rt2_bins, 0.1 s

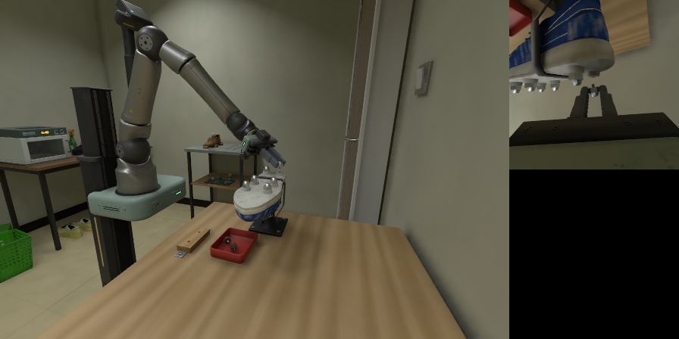R 610 -28 197, 76 -44 -48, 50 87 0, 18. Base. Camera 742 -694 348, -29 92 -25, 95 30 1

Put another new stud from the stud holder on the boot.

0 128 128 124 128 128 128 255 128 128 128
